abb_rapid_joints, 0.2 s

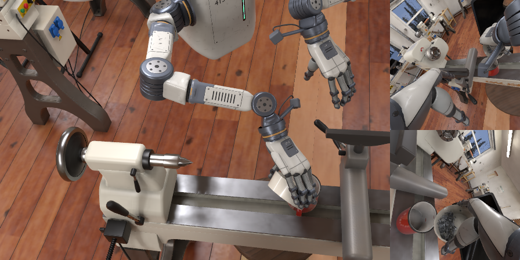R joints 100 37 -109 88 -130 58 -128, 606 -184 1072, 19 -30 -93, 97 18 14, 96, tips 14 -11 123, 21 114 120, 3 107 126, -13 104 122, -28 100 105. L joints 94 25 -73 103 61 -98 72, 477 24 1172, 0 0 -100, -100 0 0, 96, tips 15 12 123, 21 -106 124, 4 -106 125, -13 -107 122, -28 -104 102. Torso joints 662. Camera 978 -536 2007, -57 22 -79, 52 84 -14
T_ROB_R: MoveAbsJ [100.0,37.5,-108.5,87.7,-130.0,58.4,-128.4], vmax, fine, tool0;
T_ROB_R: g_MoveTo 96.0;
T_ROB_R: Set_thumb [14.3,-10.5,123.3];
T_ROB_R: Set_index [20.7,114.4,120.3];
T_ROB_R: Set_middle [3.5,107.0,125.6];
T_ROB_R: Set_ring [-12.7,103.9,121.7];
T_ROB_R: Set_little [-27.5,99.8,104.6];
T_ROB_L: MoveAbsJ [94.1,24.6,-72.8,103.4,61.4,-98.4,72.1], vmax, fine, tool0;
T_ROB_L: g_MoveTo 96.0;
T_ROB_L: Set_thumb [15.0,12.0,123.1];
T_ROB_L: Set_index [21.1,-105.7,124.2];
T_ROB_L: Set_middle [4.0,-106.2,125.3];
T_ROB_L: Set_ring [-12.5,-106.9,121.5];
T_ROB_L: Set_little [-28.1,-104.4,102.2];
Set_torso [662.2];

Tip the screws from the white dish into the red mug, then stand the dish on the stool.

T_ROB_R: MoveAbsJ [100.8,35.6,-110.2,87.6,-131.4,57.6,-134.0], vmax, fine, tool0;
T_ROB_R: g_MoveTo 91.4;
T_ROB_R: Set_thumb [13.1,26.3,127.5];
T_ROB_R: Set_index [18.7,90.6,127.4];
T_ROB_R: Set_middle [5.3,84.2,126.0];
T_ROB_R: Set_ring [-12.2,99.7,122.4];
T_ROB_R: Set_little [-27.4,99.6,104.7];
T_ROB_L: MoveAbsJ [94.0,24.7,-72.8,103.5,61.4,-98.4,72.1], vmax, fine, tool0;
